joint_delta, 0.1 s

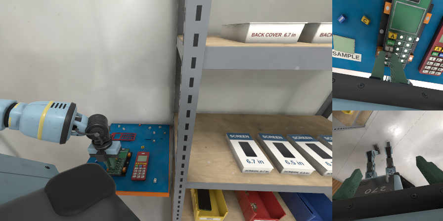R joints 121 31 -52 129 -52 115 -70, 264 -141 357, 0 0 -100, 0 -100 0, 110. L joints 51 103 -57 127 -96 62 -115, 288 473 46, 1 -1 -100, 59 -81 1, 13. Torso joints 458. Base. Head 39 32. Camera 151 56 547, 66 54 -52, 63 -78 0

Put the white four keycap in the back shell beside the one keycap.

L497496497499494496502497 B500500500
